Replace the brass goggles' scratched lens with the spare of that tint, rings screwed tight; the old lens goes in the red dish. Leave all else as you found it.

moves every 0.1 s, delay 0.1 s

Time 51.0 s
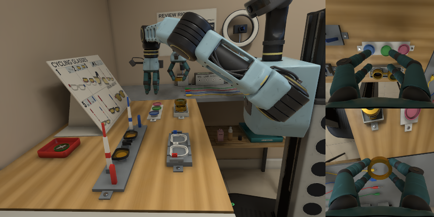C518 R519541501500600500402500521037t519474631i519527631m481528631r481473631e581512537 L486546452497600502508499600036t519526631i519474631m481474631r481526631e517497380

Ri502480494m502480494r502520494 L504526507
Ri502480494m502480494r502520494 L502514502
Ri502480494m502480494r502520494 L501505500501500500500
Ri502480494m502479494r503520494 L501502499
Ri502480494m502479494r503520494
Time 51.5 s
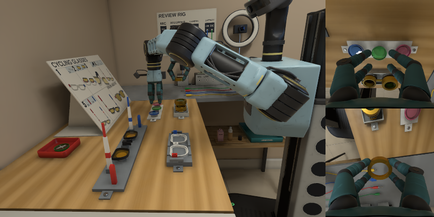C518 R519541501500600500402500521037t519474631i519527631m481528631r481473631e581512537 L489557457500600500508500600036t519526631i519474631m481474631r481526631e517500386

Ri502480494m502480494r503520494
Ri503480494m502480494r503520494
Ri503480494m503480494r503520494
Ri503480494m503479494r503519494
Ri503480494m503479493r503519494
Ri503480494m503480493r503520494
Ri503480494m503480494r503520494
Ri503480494m503480494r503520494 L500500498
Ri503480494m503480494r503520494
Ri503480494m503480494r503520494
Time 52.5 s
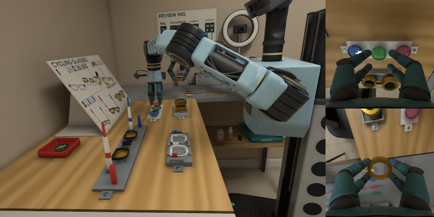C518 R519541501500600500402500521037t519474631i519527631m481528631r481472631e581512537 L489557457500600500508500600036t519526631i519474631m481474631r481526631e516501385

Ri503480494m503480494r503520494 L501499498
Ri503480494m503480494r503520494
Ri503480494m503480494r503520494
Ri503480494m503480494r503520494 L501503499
Ri503480494m503480494r503520494 L501511498
Ri503480494m503480494r503520494 L501517498
Ri503480494m503480494r503520494 L500519498
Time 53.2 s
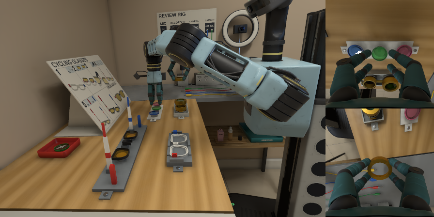C518 R519541501500600500402500521037t519474631i519527631m481528631r481472631e581512537 L489558457500600500508500600036t519526631i519474631m481474631r481526631e516501385

Ri503480494m503480494r503520494 L500516498
Ri503480494m503480494r503520494 L500511499
Ri503480494m503480494r503520494 L501507499
Ri503480494m503480494r503520494
Ri503480494m503480494r503520494
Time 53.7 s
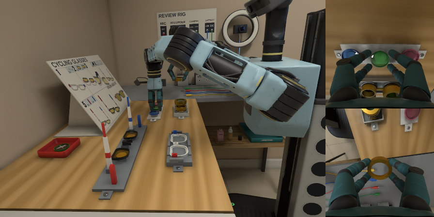C518 R519541501500600500402500521037t519474631i519527631m481528631r481472631e581512537 L488565457500600500508500600036t519526631i519474631m481474631r481526631e515503385

Ri503480494m503480494r503520494
Ri503480494m503480494r503520494
Ri503480494m503480494r503520494
Ri503480494m503480494r503520494 Lt500494500i500505500m500505500r500495500
Ri503480494m503480494r503520494
Ri503480494m503480494r503520494 Lt500494500
Ri503480494m503480494r503520494 Li500505500m500505500r500496500
Ri503480494m503480494r503520494 Lt500498499i500503499m500502499r500498499
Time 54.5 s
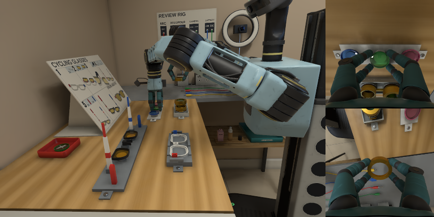C518 R519541501500600500402500521037t519474631i519527631m481528631r481472631e581512537 L489565457500600500508500600027t519521632i519478631m481478631r481522631e514503385

Ri503480494m503480494r503520494 Lt500495498i500508498m500507498r500493498
Ri503480494m503480494r503520494 L501498499t500494498m500508498r500492498
Ri503480494m503480494r503520494 L501496499i500508498m500508498
Ri503480494m503480494r503520494 L501490499
Ri503480494m503480494r503520494 L501481498
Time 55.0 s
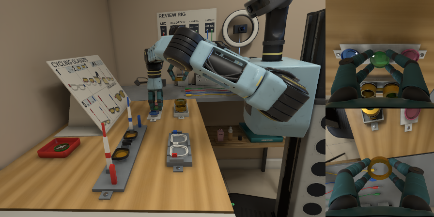C518 R519541501500600500402500521037t519474631i519527631m481528631r481472631e581512537 L489564457500600500508500600025t519520631i519479631m481479631r481521631e515503385

Ri503480494m503480494r503520494 L505471497
Ri503480494m503480494r503520494 L513461494
Ri503480494m503480494r503520494 L526462489
Ri503480494m503480494r503520494 L540472483e510476478
Ri503480494m503480494r503520494 L551484479e511477472
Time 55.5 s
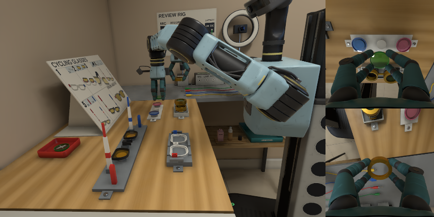C518 R519541501500600500402500521037t519474631i519527631m481528631r481472631e581512537 L494551455499600500508500600025t519520631i519479631m481479631r481521631e517498382

Ri503480494m503480494r503520494 L556492477e511480471
Ri503480494m503480494r503520494 L549500479e508486476
Ri503480494m503480494r503520494 L535509485
Ri503480494m503480494r503520494 L521513491
Ri503480494m503480494r503520494 L510511495
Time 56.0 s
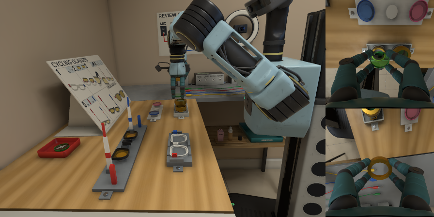C518 R519541501500600500402500521037t519474631i519527631m481528631r481472631e581512537 L514550447499600500508500600025t519520631i519479631m481479631r481521631e521489371

Ri503480494m503480494r503520494
Ri503480494m503480494r503520494 L502502498
Ri503480494m503480494r503520494 L502500498500500499500
Ri503480494m503480494r503520494
Ri503480494m503480494r503520494
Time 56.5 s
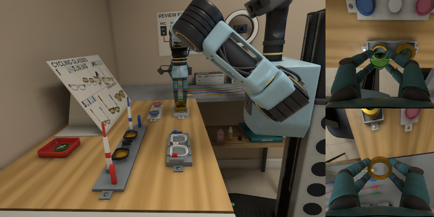C518 R519541501500600500402500521037t519474631i519527631m481528631r481472631e581512537 L515552446500600500508500600025t519520631i519479631m481479631r481521631e521490370

Ri503480494m503480494r503520494
Ri503480494m503480494r503520494
Rt499512497i503480494m503480494r503520494
Ri503480494m503480494r503520494 L501503499
Ri503480494m503480494r503520494 L500509499
Ri503480494m503480494r503520494 L500513500
Ri503480494m503480494r503520494 L500515500
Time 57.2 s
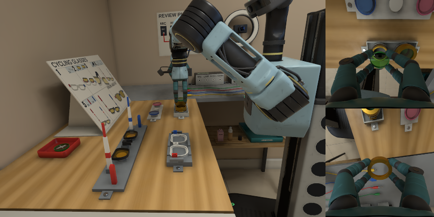C518 R519541501500600500402500521037t518473631i519527631m481528631r481472631e581512537 L515554446500600500508500600025t519520631i519479631m481479631r481521631e521490370

Ri503480494m503480494r503520494 L501514499
Ri503480494m503480494r503520494 L501512499
Ri503480494m503480494r503520494 L501509499
Ri503480494m503480494r503520494 L501506499
Ri503480494m503480494r503520494
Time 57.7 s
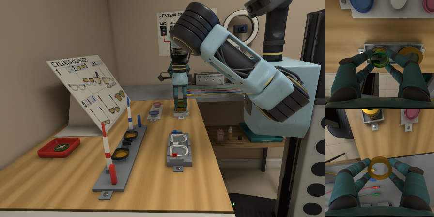C518 R519541501500600500402500521037t518473631i519527631m481528631r481472631e581512537 L515560446500600500508500600025t519520631i519479631m481479631r481521631e519492371

Ri503480494m503480494r503520494 L500501499
Ri503480494m503480494r503520494
Ri503480494m503480494r503520494
Ri503480494m503480494r503520494
Ri503480494m503480494r503520494
Ri503480494m503480494r503520494 Lt500498500i500504499m500504499r500497499
Ri503480494m503480494r503520494 Lt500501500i500501500m500501500r500501500
Ri503480494m503480494r503520494 Lt500502500i500498500m500498500r500502500
Ri503480494m503480494r503520494 Lt500504500i500496500m500496500r500504500
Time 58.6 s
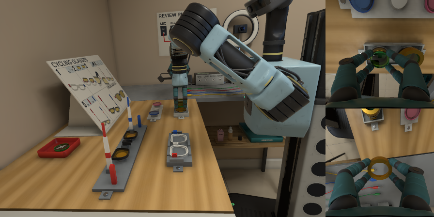C518 R519541501500600500402500521037t518473631i519527631m481528631r481472631e581512537 L515560446500600500508500600026t519521631i519479631m481479631r481522631e519492371

Ri503480494m503480494r503520494 Li500496500m500496500
Ri503480494m503480494r503520494 Li500497500
Ri503480494m503480494r503520494 L501500499m500498500
Ri503480494m503480494r503520494 Lt500501500m500499500
Ri503480494m503480494r503520494 L501497499
Ri503480494m503480494r503520494 L501491499
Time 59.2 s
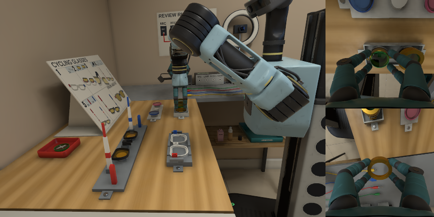C518 R519541501500600500402500521037t518473631i519527631m481528631r481472631e581512537 L515560446500600500508500600035t519525631i519474631m481474631r481525631e519492371

R500500492500498500500i503480494m503480494r503520494 L500480494
R500500480500495500500i503480494m503480494r503520494 L500466487
R499500463500490500500i503480494m503480494r503520494 L499463472e509489473
R498500447501485500500i503480494m503480494r503520494 L498471454
R497500436500481500500i503480494m503480494r503520494 L498482440
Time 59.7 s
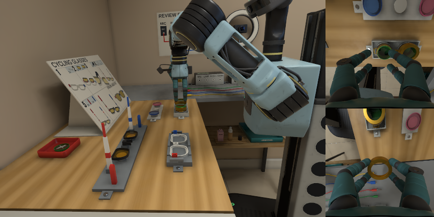C518 R518541493500600500401500513037t518473631i519527631m481528631r481472631e578512535 L515549441500600500508500600035t519526631i519474631m481474631r481526631e521490366

R496501431500480500500i503480494m503480494r503520494e466488471 L497488433
R496502430499480500500i503480494m503480494r503520494e466488467 L497490432
R497501431499480500500i503480494m503480494r503520494 L498490432
R497505432499478500500i503480494m503480494r503520494 L498490433
R497511434499475500500i503480494m503480494r503520494 L498490433e520523445
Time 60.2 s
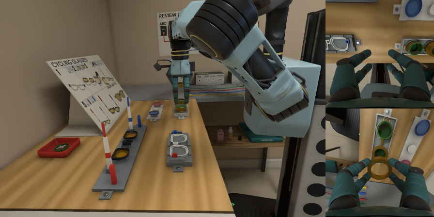C518 R516541464500600501401500483037t518473631i519527631m481528631r481472631e564507523 L513544412500600501508499600035t519526631i519474631m481474631r481526631e525492339

R498520446499474500500i503480494m503480494r503520494 L498492438
R499526466499477500500i503480494m503480494r503520494 L499493449
R500525484499483501500i503480494m503480494r503520494 L500495465
R501517495499489501500i503480494m503480494r503520494 L501497482
R501508499i503480494m503480494r503520494
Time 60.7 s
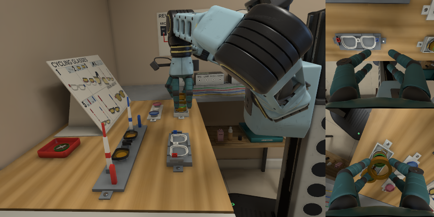C518 R515550446500600500412500452037t518473631i519527631m481528631r481472631e553509511 L512541390500600502508498600035t519526631i519474631m481474631r481526631e533503319

R501503500i503480494m503480494r503520494
Ri503480494m503480494r503520494
Ri503480494m503480494r503520494
Ri503480494m503480494r503520494
Ri503480494m503480494r503520494
Ri503480494m503480494r503520494
Ri503480494m503480494r503520494
Ri503480494m503480494r503520494
Ri503480494m503480494r503520494
R502500502i503480494m503480494r503520494 L501499502
Ri503480494m503480494r503520494
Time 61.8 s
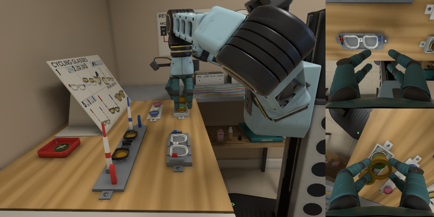C518 R515552445500600500414500450037t518473631i519527631m481528631r481472631e552510511 L512541389500600500508500600035t519526631i519474631m481474631r481526631e533504318

Ri503480494m503480494r503520494
R501499501i503480494m503480494r503520494
R501499501i503480494m503480494r503520494
Ri503480494m503480494r503520494
R501501501i503480494m503480494r503520494
R501506501i503480494m503480494r503520494
R501512501i503480493m503480494r503520494
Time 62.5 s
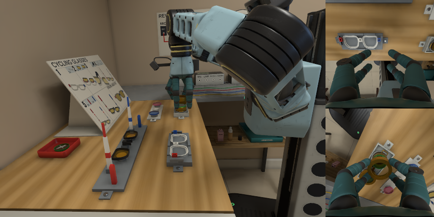C518 R515552446500600500414500450037t518473631i519527631m481528631r481472631e553510512 L512541389500600500508500600035t519526631i519474631m481474631r481526631e533504318

R501515501i503480493m503480494r503520494
R502516500i503480494m503480494r503520494
R502513500i503480494m503480494r503520494
R501511500i503480494m503480494r503520494
R501507501i503480494m503480494r503520494e500500500
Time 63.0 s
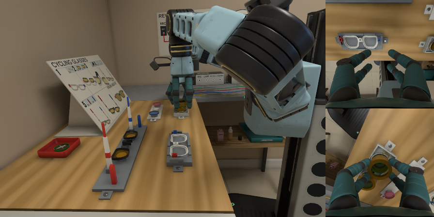C518 R515558446500600500414500450037t518473631i519526631m481528631r481472631e552513513 L512541389500600500508500600035t519526631i519474631m481474631r481526631e533504318

R501505501i503480494m503480494r503520494
Ri503480494m503480494r503520494
Ri503480494m503480494r503520494
Ri503480494m503480494r503520494
Ri503480494m503480494r503520494
Ri503480494m503480494r503520494
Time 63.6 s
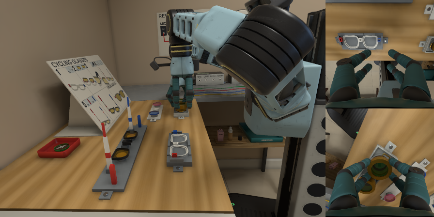C518 R516560446500600500414500450037t518473631i519527631m481528631r481472631e552513513 L512541389500600500508500600035t519526631i519474631m481474631r481526631e533504318

R501500501500501500500i503480494m503480494r503520494
R501500501500507500500i503480494m503480494r503520494
R501500501500517500500i503480494m503480494r503520494
R501501501500537500500i503480494m503480494r503520494
R501501501500554500500i503480494m503480494r503520494
R501500501500566500500i503480494m503480494r503520494e505488499
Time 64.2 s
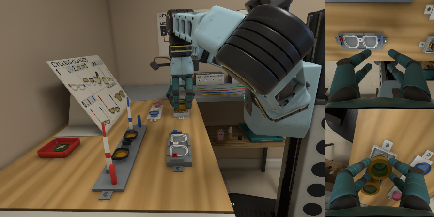C518 R515560446500600500403500476037t518473631i519527631m481528631r481472631e552512513 L512541389500600500508500600035t519526631i519474631m481474631r481526631e533504318

R501500501500570501500i503480494m503480494r503520494
R501500501500571501500i503480494m503480494r503520494
R502500501500571501500i503480494m503480494r503520494e507485498
R502500501500571500500i503480494m503480494r503520494
R502500501500571500500i503480494m503480494r503520494
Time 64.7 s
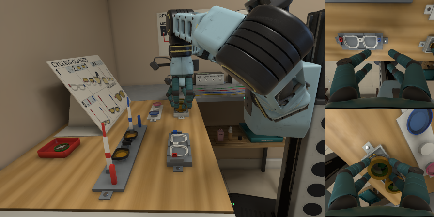C518 R515560446500600500431500572037t518473631i519527631m481528631r481472631e555507512 L512541389500600500508500600035t519526631i519474631m481474631r481526631e533504318

R501500501500571500500i503480494m503480494r503520494e507484495
R501500501500571500500i503480494m503480494r503520494
R502500501500571501500i503480494m503480494r503520494
R502500500500571501500i503480494m503480494r503520494
R502500500500571500500i503480494m503481494r503520494e509482491
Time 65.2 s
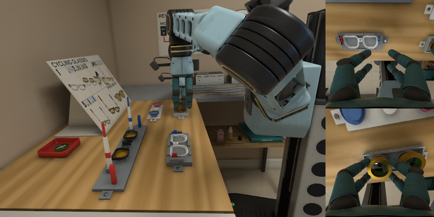C518 R515560446500600500531500595037t518473631i519527631m481528631r481472631e558500510 L512541389500600500508500600035t519526631i519474631m481474631r481526631e533504318

R501500500500571500500i503480494m503480494r503520494
R501500500500571500500i503480494m503480494r503520494
R501500500500571500500i503480494m503480494r503520494
R501500500500571500500i503480494m503480494r503520494e510481487
R501500500500571500500i503480494m503480494r503520494
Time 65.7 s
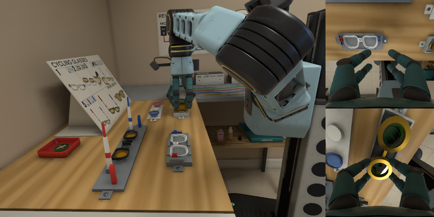C518 R516560446500600500598500517037t518473631i519527631m481528631r481472631e562492506 L512541389500600500508500600035t519526631i519474631m481474631r481526631e533504318

R501500500500571500500i503480494m503480494r503520494
R501500500500571500500i503480494m503480494r503520494
R501500500500571500500i503480494m503480495r503520494e512482480
R501500501500571500500i503480494m503480495r503520494
R501500501500571500500i503480494m503480494r503520494
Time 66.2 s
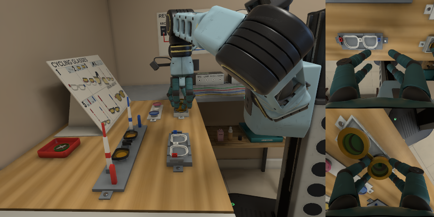C518 R516560446500600500562500421037t518473631i519527631m481528631r481472631e567484499 L512541389500600500508500600035t519526631i519474631m481474631r481526631e533504318

R500500501499567500500i503480494m503480494r503520494e508490486
R500500501499547500500i503480494m503480494r503520494
R501500501500524500500i503480494m503480494r503520494
R501500500500508500500i503480494m503480494r503520494
Ri503480494m503480494r503520494
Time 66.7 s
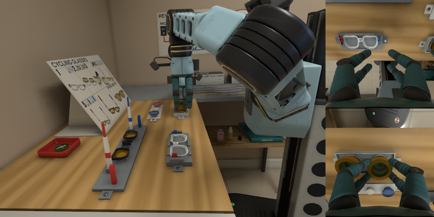C518 R515560446500600500493500400037t518473631i519527631m481528631r481472631e570479493 L512541389500600500508500600035t519526631i519474631m481474631r481526631e533504318

Ri503480494m503480494r503520494
Rt500509498i502485496m502485496r502515496
Rt500503499i501495499m501495499r501505499
Rt500499500i500501500m500501500r500499500
R501499501t500497500i500503500m500503500r500497500
Rt500497500i500503500m500503500
Rr500498500
hold
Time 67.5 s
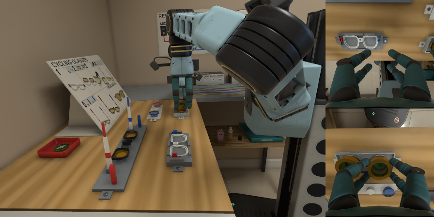C518 R515560446500600500492500400043t519470631i519529631m481531631r481469631e570479493 L512541389500600500508500600035t519526631i519474631m481474631r481526631e533504318

R501495500500496500500m500499500
R501491500500489500500m500499500
R501491501500471500500t500499500i500501500m500500501
R501495501500452500500m500501500
R501498501500439500500
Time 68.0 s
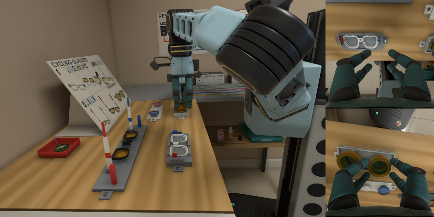C518 R515558446500600500513500401045t519469631i519531631m481531631r481469631e570480494 L512541389500600500508500600035t519526631i519474631m481474631r481526631e533504318

R501499501500434500500
R501500500500433500500
R501500500500433501500
R501500501500433501500
R501500501500433500500
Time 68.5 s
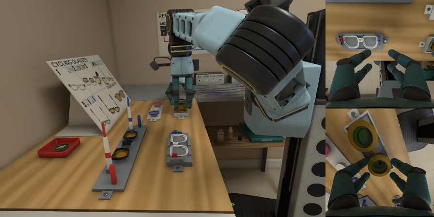C518 R515558446500600500591500458046t519469631i519531631m481532631r481469631e565487503 L512541389500600500508500600035t519526631i519474631m481474631r481526631e533504318

R501500501500432500500e490517511
R501500500500432500500
R501499501500433500500
R501499500500433500500
R501500501500433500500e492516507
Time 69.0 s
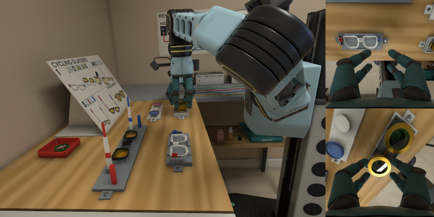C518 R515558446500600500583500556046t519469631i519531631m481532631r481468631e560495508 L512541389500600500508500600035t519526631i519474631m481474631r481526631e533504318

R501500501500433500500
R501500501500433500500
R501500500500432500500
R501500500500432500500e493514505
R501500500500432500500
